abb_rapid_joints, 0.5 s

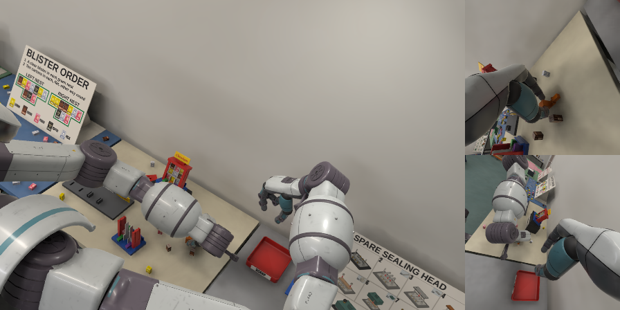R joints 80 72 -63 92 114 -75 -58, 636 -433 330, 1 0 -100, 27 96 0, 21, tips 21 29 153, 22 87 155, 9 54 93. L joints 74 -10 -99 68 30 -113 95, 605 -196 32, -11 47 -88, -91 -40 -10, 9, tips 21 -37 153, 24 -77 155, 9 -54 93. Torso joints 547. Base. Camera -224 -643 1274, 69 30 -66, 53 -83 17
T_ROB_R: MoveAbsJ [80.2,71.9,-63.5,92.4,114.3,-74.9,-58.1], vmax, fine, tool0;
T_ROB_R: g_MoveTo 20.9;
T_ROB_R: Set_thumb [21.2,29.4,153.2];
T_ROB_R: Set_index [22.4,87.2,155.2];
T_ROB_R: Set_middle [8.9,54.1,92.7];
T_ROB_L: MoveAbsJ [74.0,-10.4,-98.8,67.5,29.9,-113.4,94.6], vmax, fine, tool0;
T_ROB_L: g_MoveTo 8.6;
T_ROB_L: Set_thumb [21.2,-36.7,152.9];
T_ROB_L: Set_index [23.6,-77.1,154.7];
T_ROB_L: Set_middle [8.7,-54.3,93.0];
Set_torso [546.8];
Set_base [0.0,0.0,0.0];

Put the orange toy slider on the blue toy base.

T_ROB_R: g_MoveTo 20.7;
T_ROB_R: Set_thumb [21.3,29.4,153.2];
T_ROB_R: Set_index [22.3,87.0,155.2];
T_ROB_R: Set_middle [8.9,54.2,92.9];
T_ROB_L: MoveAbsJ [74.0,-10.4,-98.8,67.6,29.9,-113.4,94.6], vmax, fine, tool0;
T_ROB_L: g_MoveTo 0.0;
T_ROB_L: Set_thumb [22.3,-48.9,150.2];
T_ROB_L: Set_index [25.3,-65.4,152.1];
T_ROB_L: Set_middle [8.7,-53.3,89.0];
Set_base [-0.1,0.1,0.0];
